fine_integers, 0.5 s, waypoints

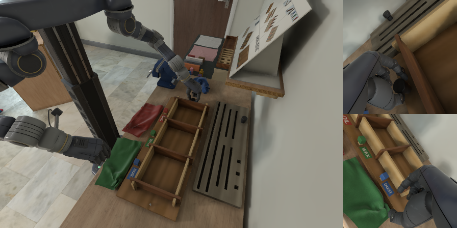R 393 -233 162, 4 4 -100, 67 74 5, 22, tips 15 21 124, 15 73 126, 6 43 74, -10 41 66, -22 39 59. L 434 341 52, 1 0 -100, -95 -31 -1, 8, tips 4 -30 124, 26 -62 125, 7 -44 69, -9 -41 62, -22 -41 56. Base. Camera 774 -312 720, -41 54 -74, 79 62 1
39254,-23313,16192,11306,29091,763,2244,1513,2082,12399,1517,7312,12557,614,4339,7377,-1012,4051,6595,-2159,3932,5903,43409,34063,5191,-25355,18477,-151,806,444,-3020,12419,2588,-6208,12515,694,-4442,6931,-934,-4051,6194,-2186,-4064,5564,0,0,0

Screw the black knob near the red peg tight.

39338,-23280,16168,11308,29094,753,2278,1523,2075,12401,1511,7359,12552,605,4349,7397,-1014,4053,6611,-2136,3934,5904,43507,34162,5135,-25338,18474,-160,911,-194,-2941,12434,3283,-6431,12574,689,-4449,6890,-938,-4049,6205,-2157,-4065,5484,-4,26,-1
